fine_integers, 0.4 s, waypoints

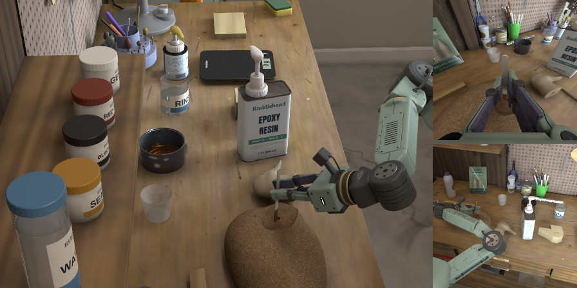R 751 -67 1048, 72 -52 -46, -59 -80 -1, 8. Base. Camera 952 1031 1980, -5 -80 -59, -100 7 0
75139,-6690,104822,23148,-7675,14188,835,0,0,0

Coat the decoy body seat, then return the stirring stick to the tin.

73775,-7349,104826,23169,-7676,14174,0,7,-1,0
